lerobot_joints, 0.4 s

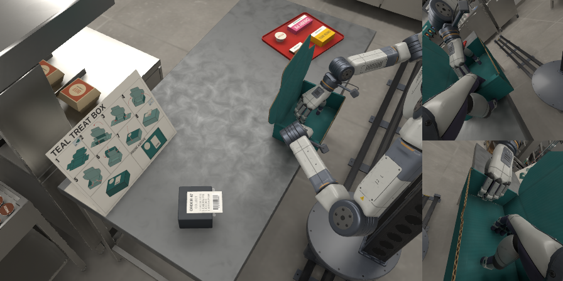R joints 12 31 -50 106 38 -53 -15, 390 -47 857, 1 0 -100, 46 89 1, 67, tips 15 5 125, 21 88 125, 4 88 125, -12 88 122, -27 91 109. L joints 8 37 -39 105 65 -65 -58, 360 119 863, 0 -1 -100, 1 100 -1, 4, tips 17 -48 120, 21 -66 125, 5 -67 124, -13 -67 121, -27 -70 109. Torso joints 861. Base. Camera 229 964 2010, 31 -50 -81, -85 -53 0
{"right_j1.pos": 12.3, "right_j2.pos": 31.4, "right_j3.pos": -50.3, "right_j4.pos": 106.1, "right_j5.pos": 37.9, "right_j6.pos": -52.8, "right_j7.pos": -14.9, "right_grip.pos": 70, "right_thumb_x.pos": 14.9, "right_thumb_y.pos": 5.4, "right_thumb_z.pos": 124.6, "right_index_x.pos": 21.3, "right_index_y.pos": 87.7, "right_index_z.pos": 125.2, "right_middle_x.pos": 4.2, "right_middle_y.pos": 87.7, "right_middle_z.pos": 125.2, "right_ring_x.pos": -12.0, "right_ring_y.pos": 88.2, "right_ring_z.pos": 121.7, "right_little_x.pos": -27.5, "right_little_y.pos": 90.5, "right_little_z.pos": 108.8, "left_j1.pos": 8.3, "left_j2.pos": 37.1, "left_j3.pos": -38.8, "left_j4.pos": 105.1, "left_j5.pos": 65.2, "left_j6.pos": -65.3, "left_j7.pos": -58.3, "left_grip.pos": 4, "left_thumb_x.pos": 17.0, "left_thumb_y.pos": -47.8, "left_thumb_z.pos": 119.7, "left_index_x.pos": 21.5, "left_index_y.pos": -66.1, "left_index_z.pos": 124.8, "left_middle_x.pos": 4.6, "left_middle_y.pos": -66.6, "left_middle_z.pos": 124.3, "left_ring_x.pos": -12.6, "left_ring_y.pos": -67.0, "left_ring_z.pos": 121.2, "left_little_x.pos": -27.4, "left_little_y.pos": -70.4, "left_little_z.pos": 109.4, "t1.pos": 861.4, "forward.pos": 0.0, "left.pos": 0.0, "turn_left.pos": 0.0}

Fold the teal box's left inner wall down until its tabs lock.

{"right_j1.pos": 12.2, "right_j2.pos": 31.2, "right_j3.pos": -50.5, "right_j4.pos": 104.6, "right_j5.pos": 38.5, "right_j6.pos": -51.8, "right_j7.pos": -15.7, "right_grip.pos": 66, "right_thumb_x.pos": 16.3, "right_thumb_y.pos": 9.7, "right_thumb_z.pos": 125.1, "right_index_x.pos": 21.4, "right_index_y.pos": 87.9, "right_index_z.pos": 125.2, "right_middle_x.pos": 4.7, "right_middle_y.pos": 87.6, "right_middle_z.pos": 126.1, "right_ring_x.pos": -12.0, "right_ring_y.pos": 87.6, "right_ring_z.pos": 121.6, "right_little_x.pos": -27.5, "right_little_y.pos": 90.6, "right_little_z.pos": 109.0, "left_j1.pos": 6.9, "left_j2.pos": 36.8, "left_j3.pos": -37.2, "left_j4.pos": 100.6, "left_j5.pos": 71.6, "left_j6.pos": -61.8, "left_j7.pos": -66.0, "left_grip.pos": 0, "left_thumb_x.pos": 15.9, "left_thumb_y.pos": -56.3, "left_thumb_z.pos": 115.9, "left_index_x.pos": 20.2, "left_index_y.pos": -57.9, "left_index_z.pos": 122.6, "left_middle_x.pos": 4.6, "left_middle_y.pos": -60.6, "left_middle_z.pos": 122.3, "left_ring_x.pos": -12.4, "left_ring_y.pos": -64.9, "left_ring_z.pos": 120.5, "left_little_x.pos": -27.4, "left_little_y.pos": -68.8, "left_little_z.pos": 109.4, "t1.pos": 860.5, "forward.pos": 0.0, "left.pos": 0.0, "turn_left.pos": 0.0}
